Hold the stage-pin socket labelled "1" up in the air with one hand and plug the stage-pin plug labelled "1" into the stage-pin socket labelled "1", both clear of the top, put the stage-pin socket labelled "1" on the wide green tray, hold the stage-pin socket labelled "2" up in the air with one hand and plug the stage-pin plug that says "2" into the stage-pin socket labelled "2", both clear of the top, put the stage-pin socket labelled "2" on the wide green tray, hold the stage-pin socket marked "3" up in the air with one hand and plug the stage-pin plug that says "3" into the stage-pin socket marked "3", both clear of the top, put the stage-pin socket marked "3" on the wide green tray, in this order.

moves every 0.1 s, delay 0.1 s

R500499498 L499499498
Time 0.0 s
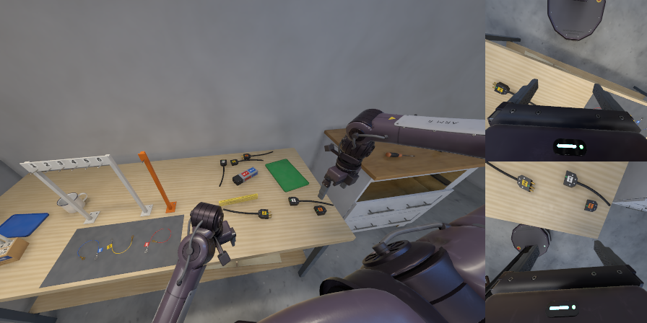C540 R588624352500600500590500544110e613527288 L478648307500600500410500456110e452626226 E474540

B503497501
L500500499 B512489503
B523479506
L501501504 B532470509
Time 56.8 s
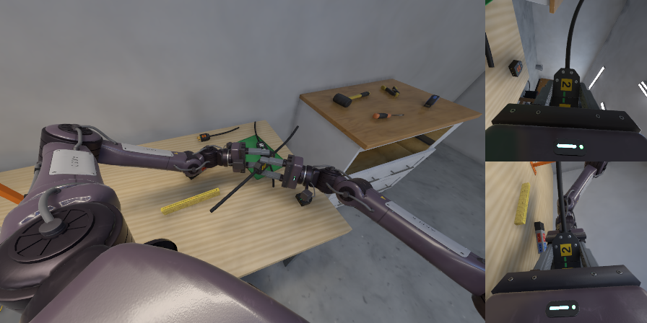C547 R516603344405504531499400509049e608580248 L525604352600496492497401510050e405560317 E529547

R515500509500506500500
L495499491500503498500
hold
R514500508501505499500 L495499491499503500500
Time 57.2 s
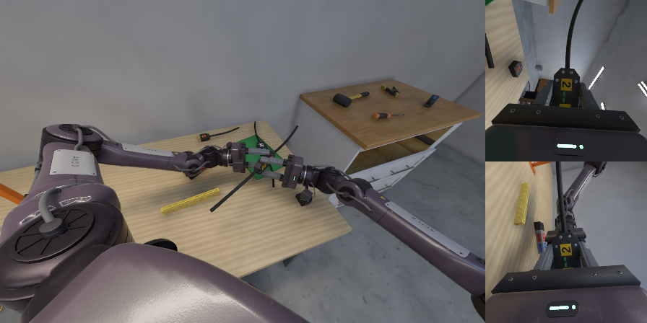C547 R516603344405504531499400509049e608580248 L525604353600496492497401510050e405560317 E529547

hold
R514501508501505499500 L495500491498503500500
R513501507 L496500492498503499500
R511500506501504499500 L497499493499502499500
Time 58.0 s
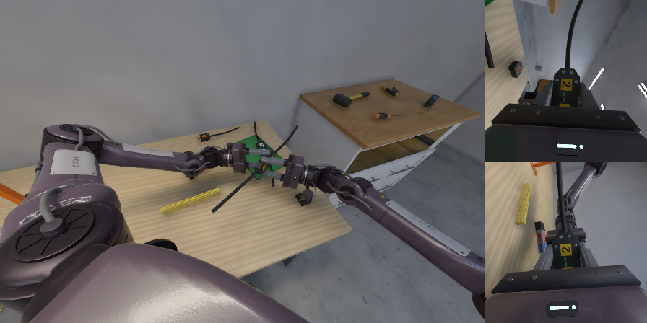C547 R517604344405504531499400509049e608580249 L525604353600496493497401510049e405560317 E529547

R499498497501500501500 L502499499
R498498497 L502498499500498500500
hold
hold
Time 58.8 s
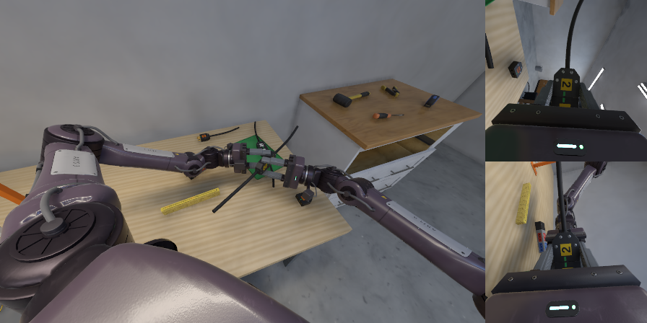C547 R517604344405505531498400510049e609580248 L526604353600496494497401511049e405560317 E529547

hold
R497498497501499501500
hold
hold
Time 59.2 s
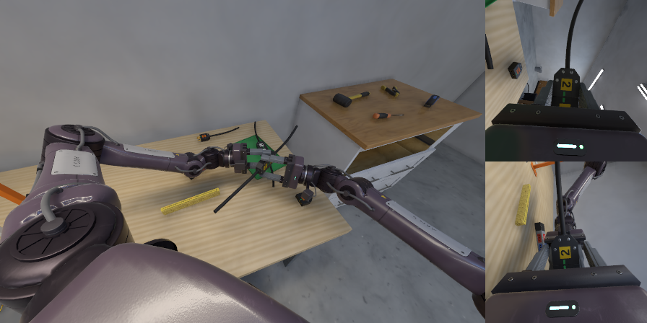C547 R516603344405504530499400509068e609580249 L526604353600496495496401511049e405560317 E529547

R502500498
R511499495 L500498498
R520498492
R529495489 L500498497500501500500
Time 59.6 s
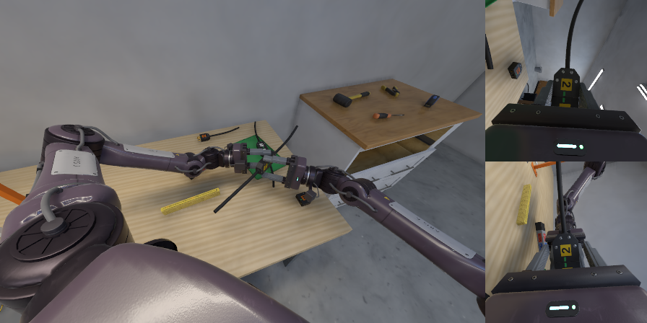C547 R519603343405504530499400509068e609580247 L526604353600496495496401511049e406560317 E529547

R535492487
R535488487 L499499499501500501500
R530484487e513487485 L499500501501498503500
R522484489 L500500504502496506500
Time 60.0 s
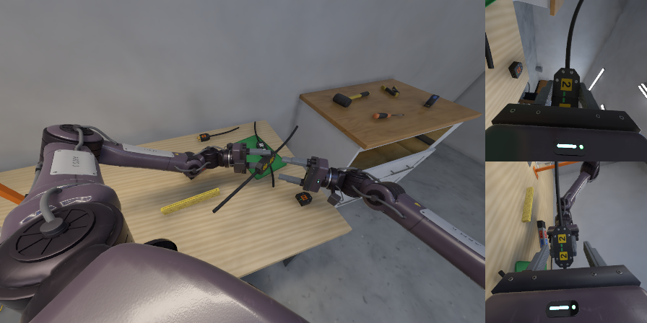C547 R534599338405504531499400509068e615576240 L525604353600497495498401510049e405560317 E529547

R514487492 L500501508503495509500
R508491495 L500503511504493512500
R504494497 L500504513504491515500
R503496498 L499504513505491516500
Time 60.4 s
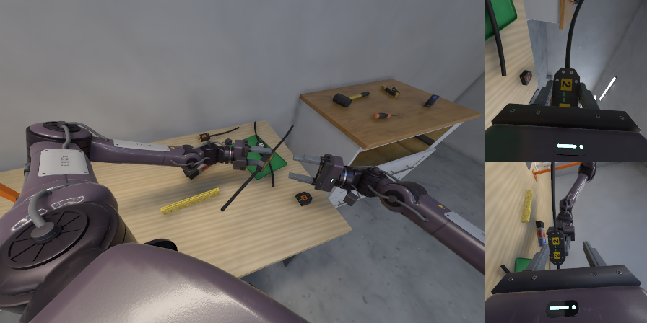C547 R539595336405504530499400509068e619573235 L525606357599513504512401506049e402557315 E529547

R503496497 L499504513505492515500
R503496497 L499505513504492515500e503492504
R503497497 L499505513504492516500e505490506
R503497497 L499506513505492516500
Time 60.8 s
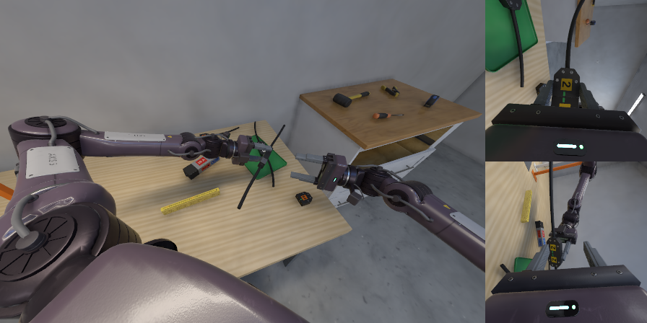C547 R540593335405504530499400509068e620572234 L525609364592535518535406502049e401553314 E529547

R503496497 L499508512504492516500
R502496497 L498508513504492516500
R502496497 L498507513504493516500
R503496498 L498508513504493516500
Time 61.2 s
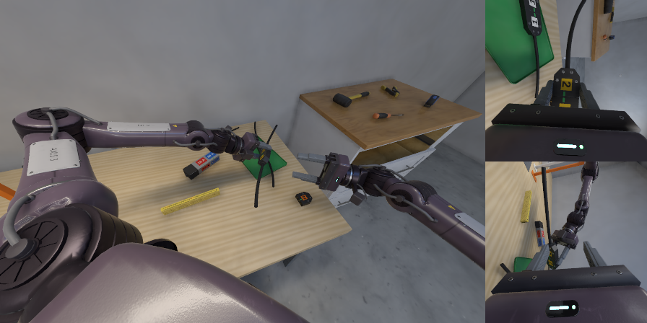C547 R541592335405504530499400509068e620571233 L524613370578555531557418502049e404550317 E529547

R503496498 L497509512504493516500
R503496497 L497510512503493516500
R503496497 L497510512503493517500
R503497497 L497510512503493517500e533487518
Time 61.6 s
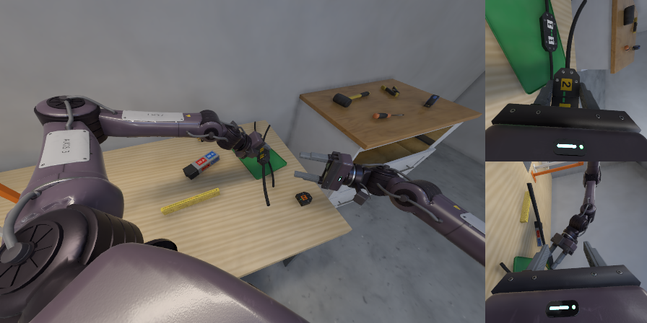C547 R543591334405504530499400509068e621571233 L523618376558570542575434505049e412547323 E529547

R503497497 L497511512503494517500
R502496497 L497511512502494517500
R502496497 L497512511502493517500
R502496497 L496512511502493517500
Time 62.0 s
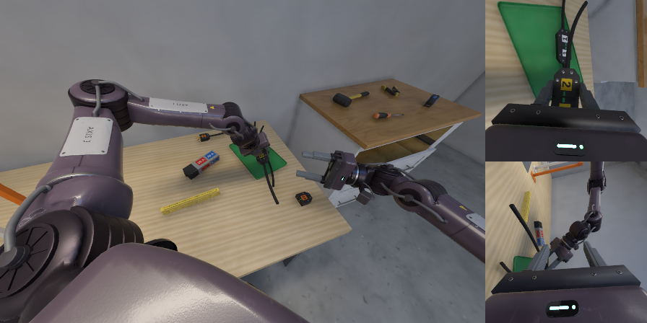C547 R544589334405504530499400509068e621570232 L521623383534580549589456511049e426542330 E529547

R503496497 L496514511502494517500
R502496497 L496514511501494517500
R502497497 L495515510501494517500
R502497498 L496513509501495515500
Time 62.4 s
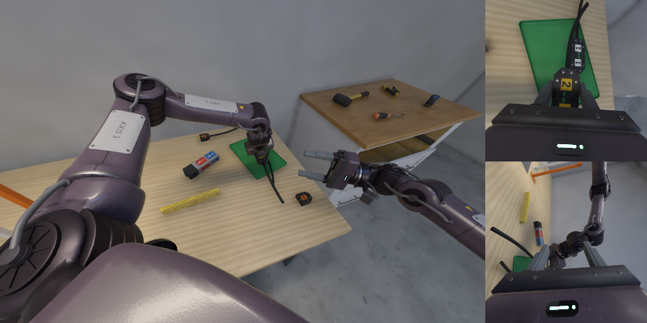C547 R545588333405504530499400509068e621569231 L519629388507585553596480519049e445541335 E529547

R501497498 L496511508501496513500
R500497498 L497507505500496510500
R500498498 L498505502500497506500
L498502500500499503500
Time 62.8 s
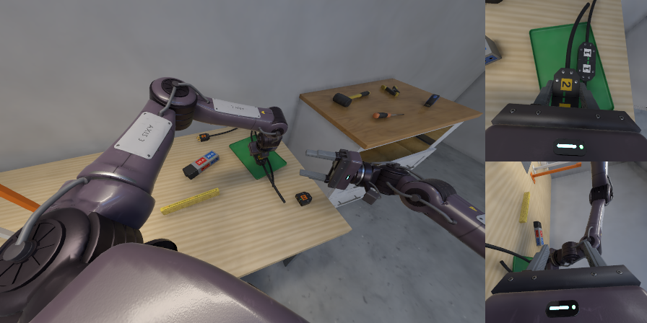C547 R545587333405504530499400509068e621569230 L518634392489584553597497526049e461543335 E529547

hold
hold
R499499499
hold
hold
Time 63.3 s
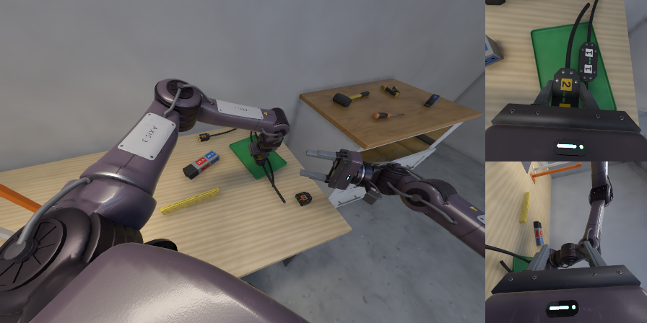C547 R546587333405504530499400509068e622569230 L518635392487584553597499526049e463544335 E529547

R499499499
R498499499 L499498500
hold
L499499499
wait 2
L499505499501501500500
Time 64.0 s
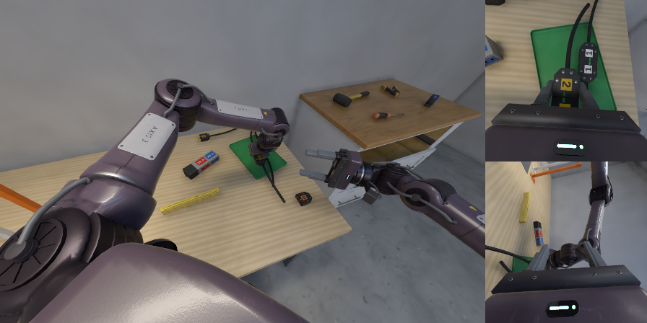C547 R545587333405504530499400509068e621569230 L518635392487584553597499526049e463544335 E529547

L499513499
L499518499500502501500e508508499
L499519500500502501500
L500518499500502501500
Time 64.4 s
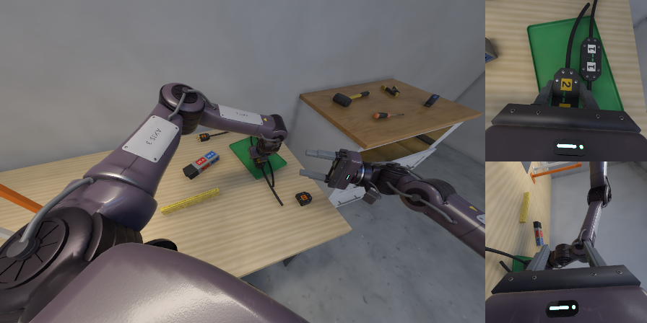C547 R545587333405504530499400509068e622569230 L518641392487583554597500524049e464546335 E529547

L500515498
L499510499
L498507499501500500510
L499503499
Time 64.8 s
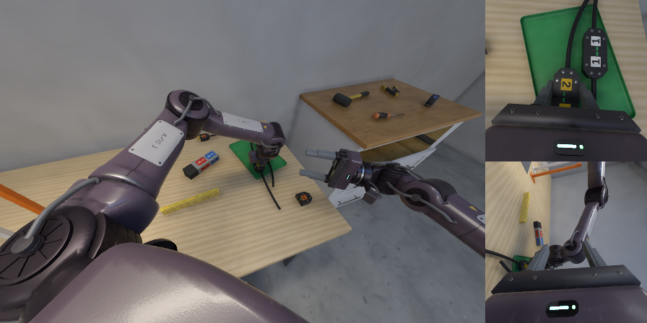C547 R545587333405504530499400509068e621569230 L517648392487583554597501522049e466550335 E529547

hold
hold
L499500499500500500500
hold
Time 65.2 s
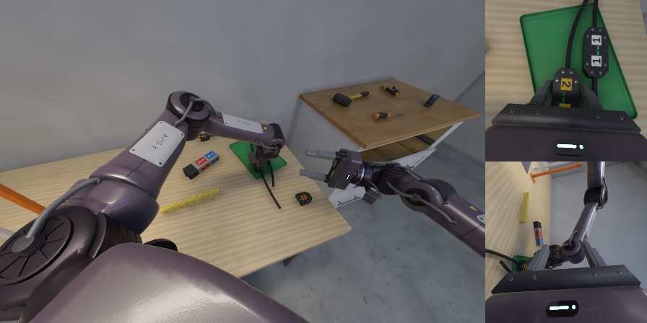C547 R545587333405504530499400509068e621569230 L518649392487583554597500522059e466550335 E529547

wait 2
L500491498
L501482497
L501472495
L501466491
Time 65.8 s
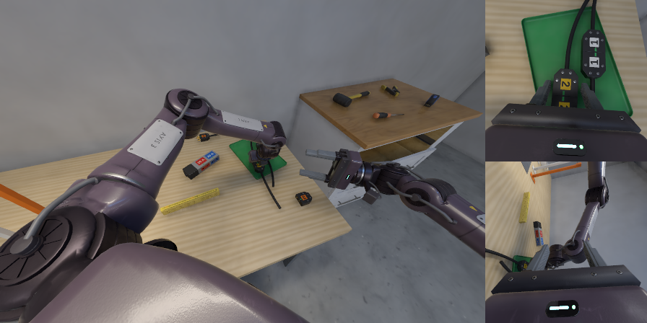C547 R545587333405504530499400509068e621569230 L518645392487583554597500522059e466548335 E529547

L502461488
L502461487
L502466488e500481497
L502473489
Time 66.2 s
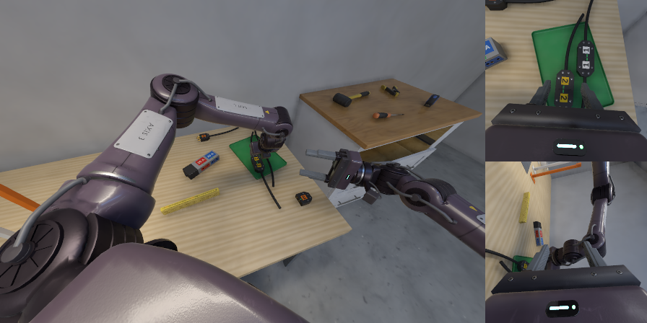C547 R545587333405504530499400509068e622569230 L519629388488583554597500522059e462540335 E529547

L501485493
L500495497
hold
hold
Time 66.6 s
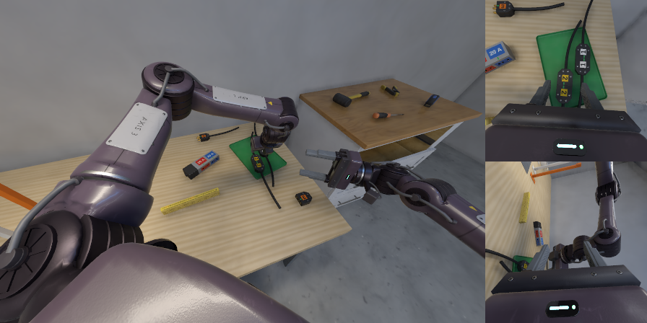C547 R545587333405504530499400509068e621569230 L520622385487583554597500522059e462536334 E529547

L499499499
R499494498e499494503 L499494499e502497500
R499486499e499486503 L499486499e502489500
R499479499e499481503 L499479499e502483500
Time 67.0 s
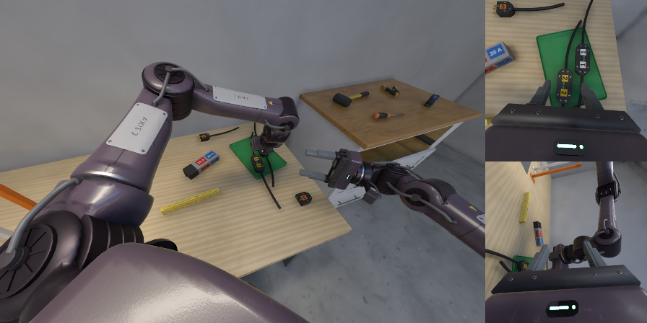C547 R545587333405504530499400509068e621569230 L520622385487583554597500522059e462536334 E529547

R499476499e499479502 L499476499e502480500
R499474499e499478502 L499475499e502479500
R499477499e499479503 L499478499e503480500
R499485499e499482503 L499484499e504483500
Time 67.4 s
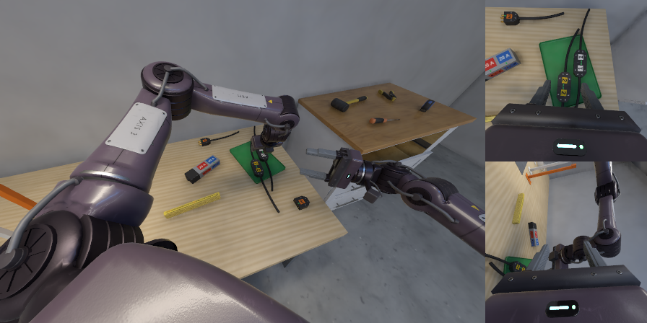C547 R545586333405504530499400509068e622569230 L520620385487583554597500522059e461535334 E529547

R500494499e498490503 Le504492500
hold
R499499499
hold
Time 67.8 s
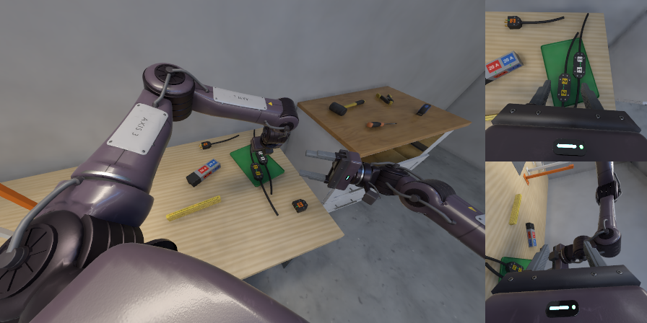C547 R545588333405504530499400509068e622569230 L520622385487583554597500523059e462536334 E529547

hold
B501499500
B506495498
B515488495
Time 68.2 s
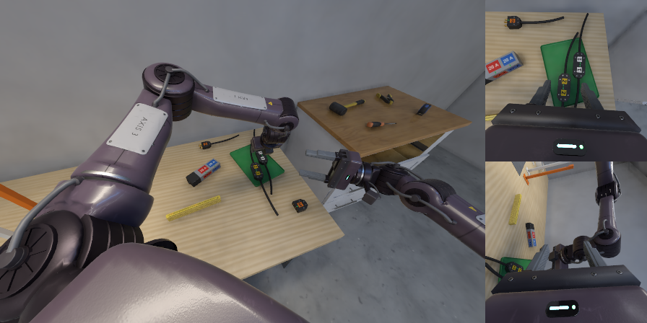C547 R545587333405504530499400509068e623569230 L520622385487583554597500522059e463536335 E529547

B524480492
B532473490
B537469488
B538469488
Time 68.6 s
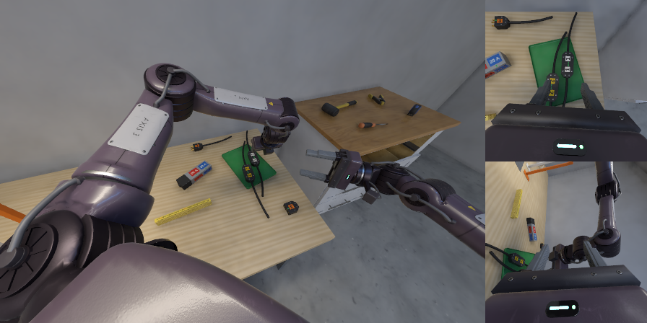C547 R546587333405504530499400509068e623569231 L521622385488583554597500522059e464536335 E529547

B535471489
B529476491
B521482493
B511491496
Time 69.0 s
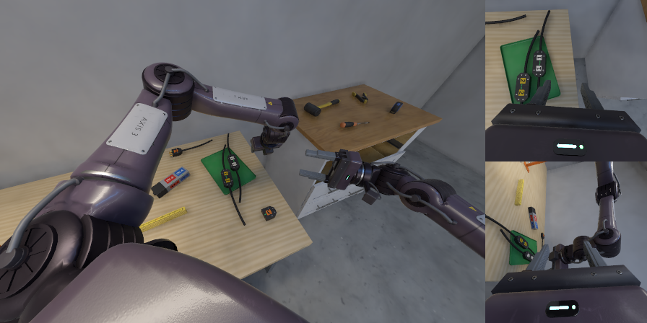C547 R545587332405503530499400509068e621569229 L519622384487583554597501522059e461536334 E529547

hold
hold
hold
hold
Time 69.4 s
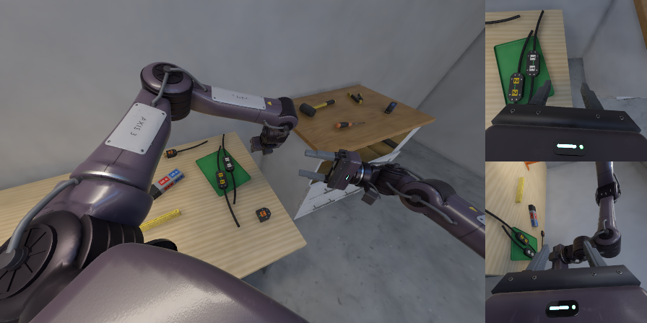C547 R544587332405504530499400509068e621569230 L519622385487583554597500522059e461536334 E529547

hold
hold
hold
hold
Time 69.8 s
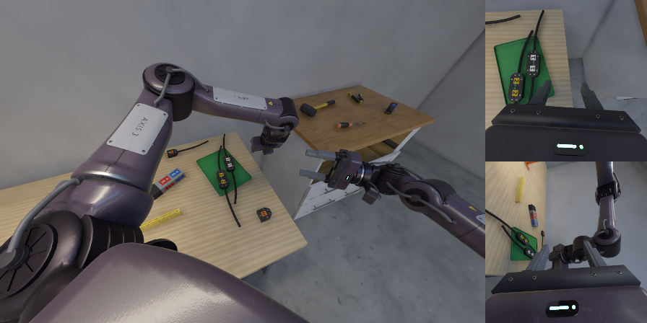C547 R545587333405504530499400509068e621569230 L520622385487583554597501522059e462536334 E529547

hold
hold
L488502503500500500464
L475505508501499500500
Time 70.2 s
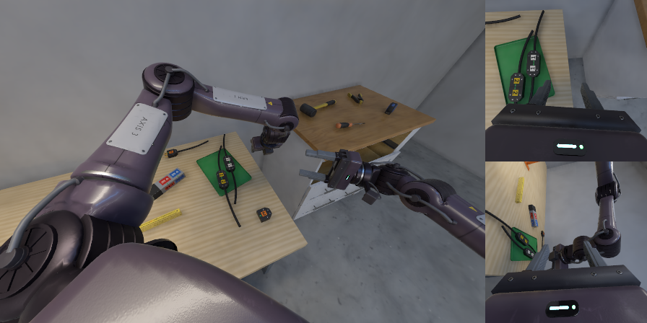C547 R545587333405504530499400509068e622569230 L519622385487583554597500522059e460536334 E529547

L463506512501498500500
L456507514501498500500
L451508515502498500500
L450508516502498501500e467503497
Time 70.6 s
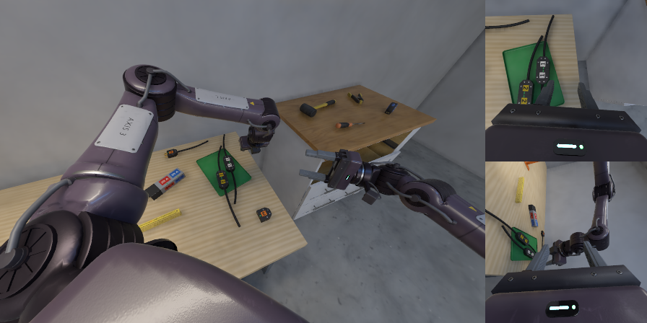C547 R545587332405504530499400509068e622569230 L502625391485582555597500525032e445538334 E529547

L450508516502498501500e468502495
L452508516e465510494
L451509516501498500500e465515493
L450509516502497500500
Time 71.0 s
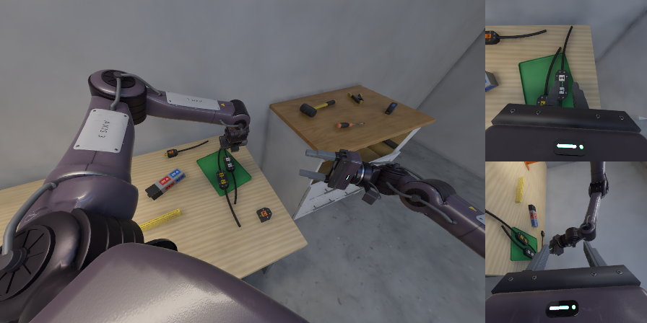C547 R545587333405504530499400509068e622569230 L483629397484581556596501527023e433539332 E529547

L451508516502498500500e470513490
L451508516502498501500e472514488
L451508515502498501500
L451508515502498500500
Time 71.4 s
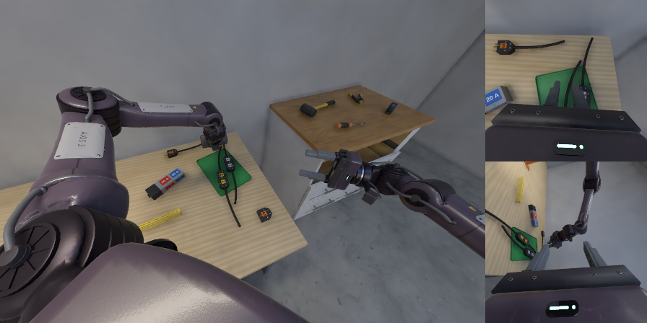C547 R545587333405504530499400509068e622569230 L462634405481580557595501531023e418545327 E529547

L452508515502498500500
L452508516e484511488
L452508516502499501500e487510492
L451508515502498501500
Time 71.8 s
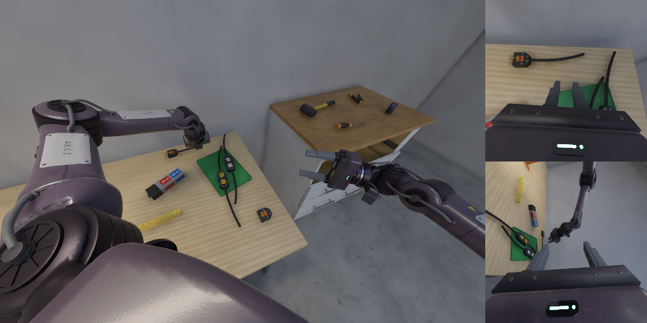C547 R545587333405504530499400509068e622569230 L440638412479578559594501533023e409549321 E529547

L452507515502498500500
L451508515502498500500
L452507515503498500500
L452507515502498501500
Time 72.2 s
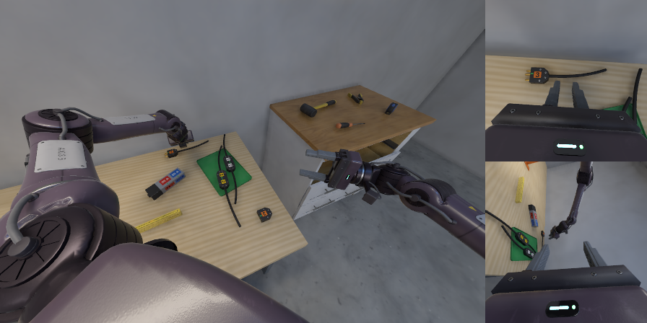C547 R546587333405504530499400509068e622569230 L415642421476576560593500536023e405552317 E529547

L456506514502498501500
L463505512
L474504507501499500500
L484501504
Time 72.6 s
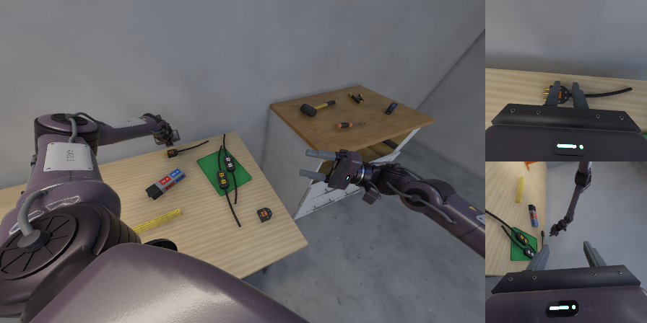C547 R546587333405504530499400509068e622569230 L398646427474575561592500539023e407555319 E529547

L493499501501500500500
hold
L500498498
hold
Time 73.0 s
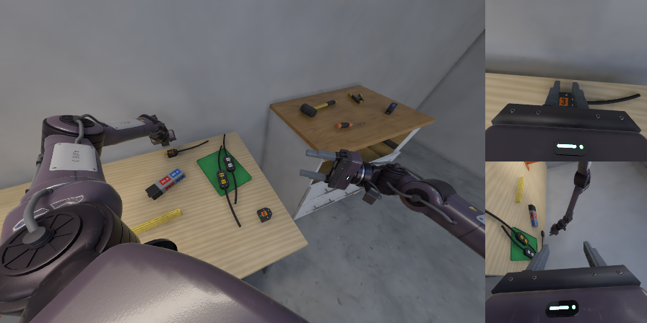C547 R546587333405504530499400509068e622569230 L394647428474575562592500539023e407556319 E529547

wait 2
L501498498
L502498498
hold
L501498498
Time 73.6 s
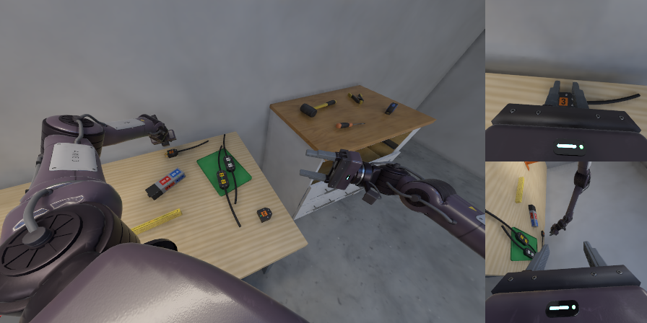C547 R546587333405504530499400509068e622569230 L394646428474574562592500539023e407556319 E529547

hold
hold
L499505500
L498513503
L498518505
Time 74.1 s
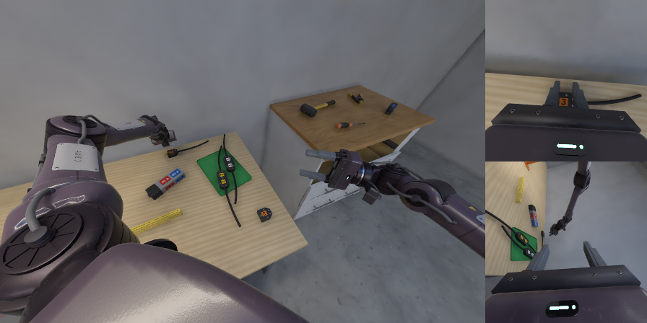C547 R546587333405504530499400509068e622569230 L394648429474574562592500539023e408557320 E529547

L497520506
L497520505
L498518504
L498514504
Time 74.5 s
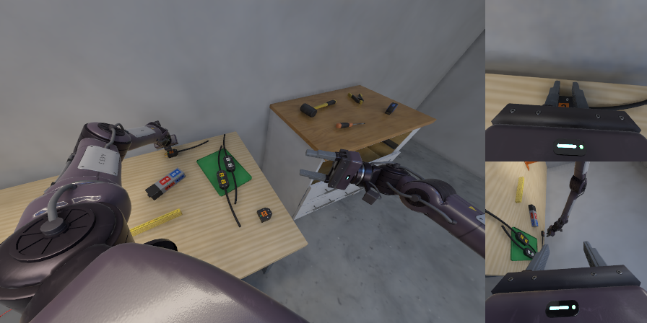C547 R546587333405504530499400509068e622569230 L392658432474575561592500539023e416564324 E529547

L499511503
L500508501
L500506499
L500502493
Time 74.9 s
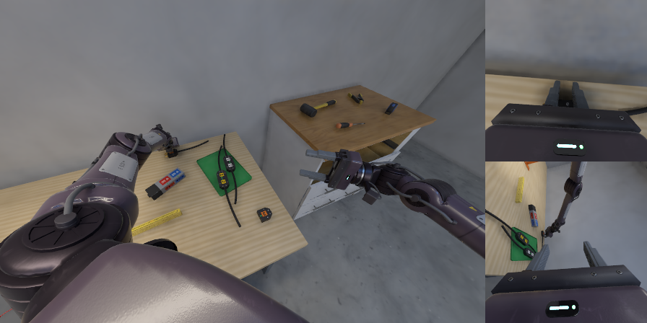C547 R546587333405504530499400509068e622569230 L391664434474575561592500539023e425574326 E529547

L501499487
L501497482
L502498478
L502498476
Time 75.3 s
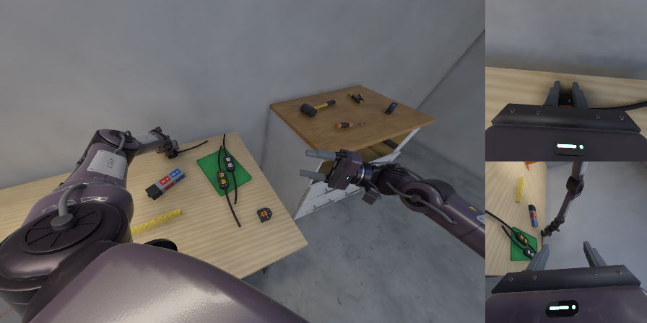C547 R546587332405504530499400509068e622569230 L392664428474574562592500539024e415567323 E529547

L503498475
L503498476
L503499476
L503499476
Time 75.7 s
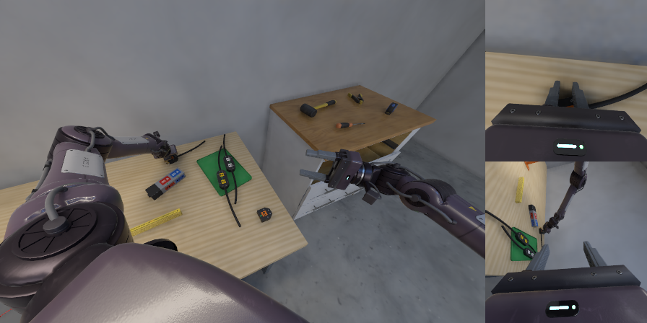C547 R546587333405504530499400509068e622569230 L393664419474574562592500539024e407562319 E529547

L502499476
L502499477
L502499479
L502499482
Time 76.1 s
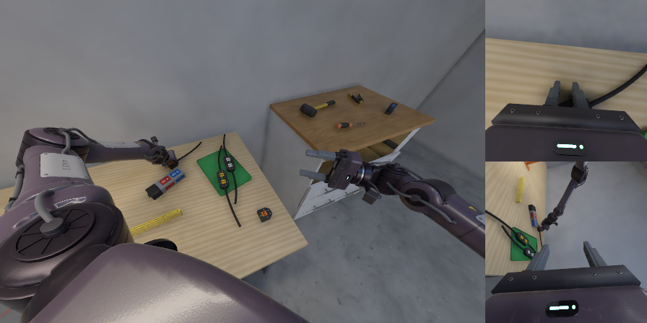C547 R546587333405504530499400509068e622569230 L394664408474574562592500539023e399558311 E529547

L501498486
L500491494
L500483500
L500474501
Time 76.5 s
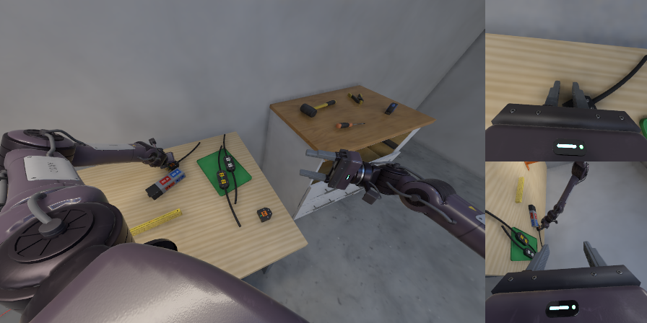C547 R546587333405504530499400509068e622569230 L394661405474574562592500539023e396557308 E529547

L500467499
L500468497
L501473496
L501484497
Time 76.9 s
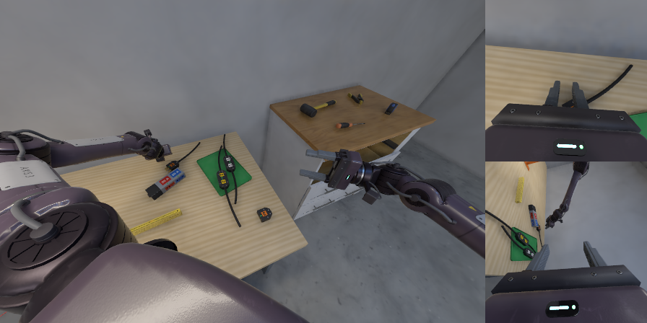C547 R546587333405504530499400509068e622569230 L395649405474574562592500539023e391554302 E529547

hold
L500499499
hold
R500500498499500500508 L500499498500500500540
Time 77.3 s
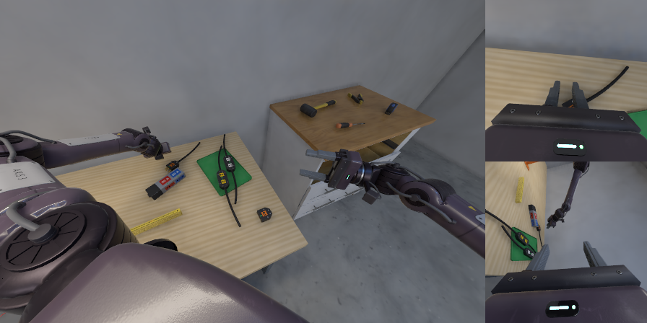C547 R546587333405504530499400509068e622569230 L395646404474574562592500539023e390554300 E529547

R498506497496499498500 L501499498497502501540
R496513497492497496500 L503499497494505503540
R494519498487497494500 L505499497492507503540
R492524499484497492500 L505500497490509503540
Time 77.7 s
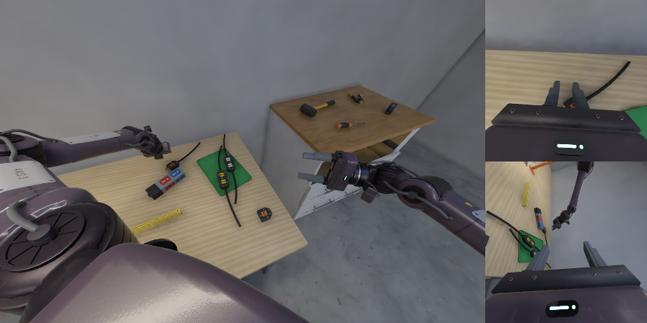C547 R544591333404510527494402518072e622568232 L395647404475577558594504534032e391554301 E529547

R491526498483497491500 L505500496488511503527
R491527497482497491500 L505499496488512503500
R491528496481498490500 L505499496488512503500
R492528497482499489500 L505499495488512503500
